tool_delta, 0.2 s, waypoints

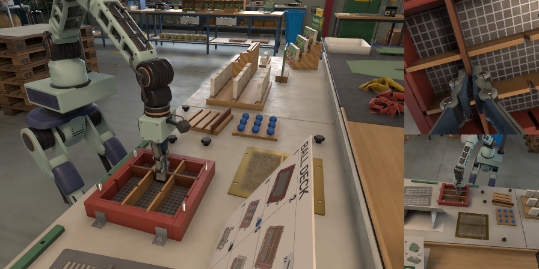R -111 457 647, 0 100 0, -31 0 -95, 5. Base. Camera 500, 0 46 89, 100 0 0

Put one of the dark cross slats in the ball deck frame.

R500499501500500500516
